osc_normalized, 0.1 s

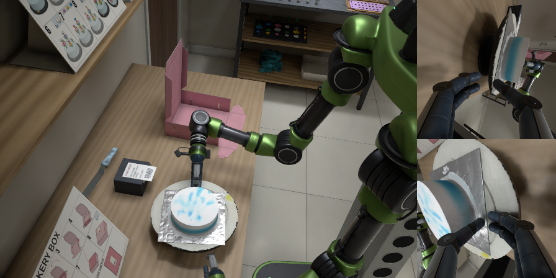R 525 -134 110, 0 59 -81, -1 -81 -59, 5, tips 0 -11 145, 12 11 146, -12 10 146. L 471 173 102, 18 -87 -47, 10 -46 88, 21, tips 0 20 146, 12 -18 147, -12 -19 147. Base. Camera 523 825 1221, -2 -74 -68, -100 -2 5

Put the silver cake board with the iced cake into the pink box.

[-0.002, 0.033, -0.003, 0.000, 0.000, 0.000, 0.92, 0.000, 0.000, 0.000, 0.000, 0.000, 0.000, 0.000, 0.000, 0.000, 0.000, 0.000, 0.000, 0.000, 0.000, 0.000, 0.66, 0.000, 0.000, 0.000, 0.000, 0.000, 0.000, 0.000, 0.000, 0.000, 0.000, 0.000, 0.000]
